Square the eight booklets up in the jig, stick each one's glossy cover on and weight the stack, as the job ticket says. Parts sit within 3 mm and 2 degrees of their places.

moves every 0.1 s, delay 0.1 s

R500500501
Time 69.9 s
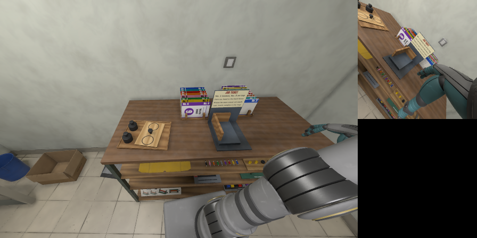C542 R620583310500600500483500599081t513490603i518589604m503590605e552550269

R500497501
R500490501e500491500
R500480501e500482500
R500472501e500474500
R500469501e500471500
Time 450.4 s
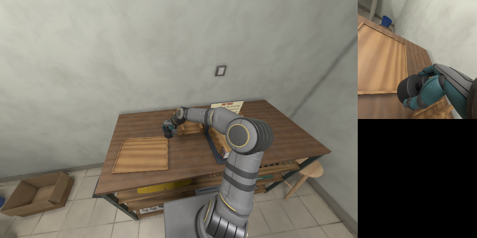C542 R486641373500600500418500558052t512507605i518572606m503572606e544562299

R583491508e535503485
R582491508e533505486
R582491508e531507489
R582491508e529510491
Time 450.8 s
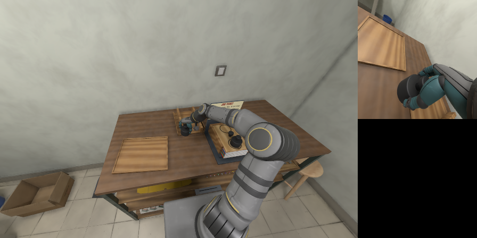C542 R512639376500600500418500557052t512507605i518572606m503572606e556563294

R582491509t503530494m501489497e527512494
R582491510500500500500e526515498
R582491512e525518502
R581492513e524522507
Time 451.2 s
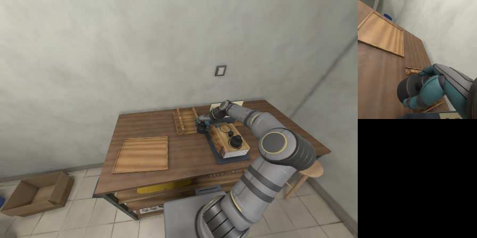C542 R538637379500600500418500557052t513507605i518572606m503572605e565566292

R580492515e523526512
R577493516e520530517
R571494517e516532521
R558495514
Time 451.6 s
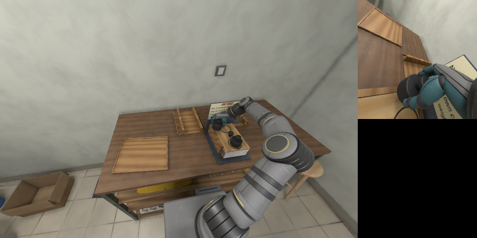C543 R563635383500600500418500557052t514507605i518572606m503572605e572575294

R543496511
R525496506
R512496503t501529494
hold
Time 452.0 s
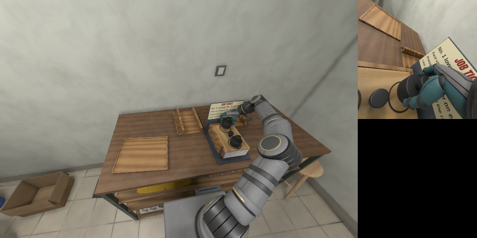C543 R577635387500600500418500557052t514507605i518572606m503572605e575583300

hold
R500497500
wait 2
R499505499
R499513499
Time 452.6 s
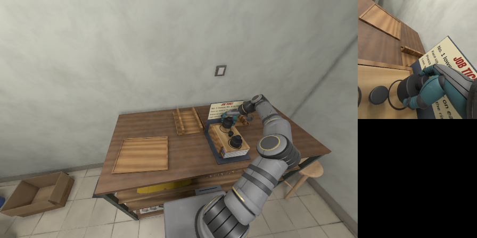C543 R578635387500600500418500558052t513507605i518572606m503572605e575584300

R499518499
R500516499
R500510499
hold
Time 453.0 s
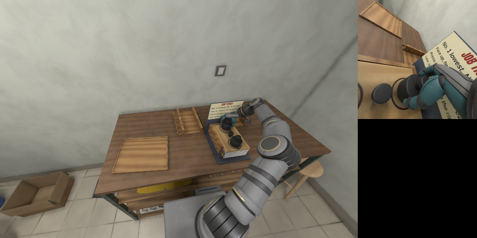C543 R577640387500600500418500558052t513507605i518572606m503572605e576585300

hold
hold
Rt500529494
hold
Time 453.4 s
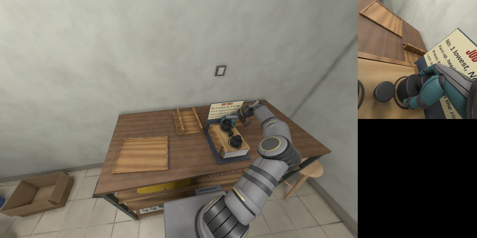C543 R578642387500600500418500558052t513507605i518572606m503572605e577586300

hold
hold
R498497499
hold
hold
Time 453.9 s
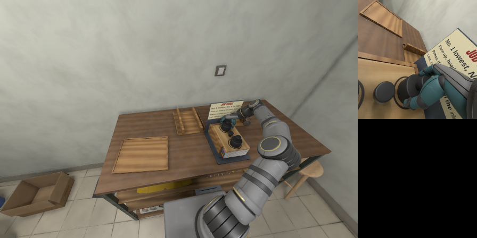C543 R578642387500600500418500558052t512507605i518572606m503572605e577586300

hold
hold
R499501499t501515499i499491500m501494500
R499504499t500501500i500499500m500499500
R500502499t500499500i500501500m500501500
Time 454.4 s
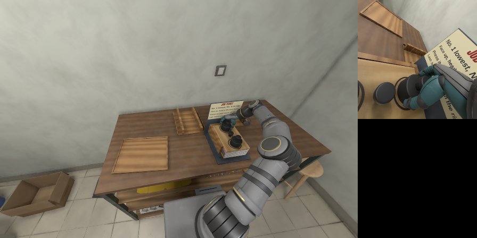C543 R577643387500600500418500558053t512507605i518573606m504573606e577585300

R500499499t500499500i500501500m500501500
Rt500498500i500502500m500502500
R500496500t500498500i500502500m500503500
R500488500t501491500i500509500m500508500
R500476501t501491500i500510500m500509500
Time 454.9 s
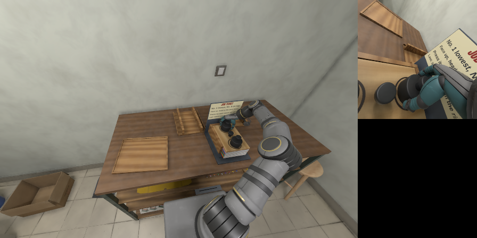C542 R578641387500600500418500557059t512504605i518575606m503575606e578583301

R499462500i500506500m500505500
R499453499t500498500i500500499
R500453497i500498500
R501458493
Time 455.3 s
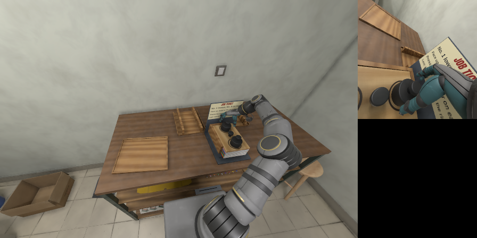C542 R578631387500600500418500557075t513495605i518583606m503583606e576581301

R503465483
R505470472
R506476467
R505481470
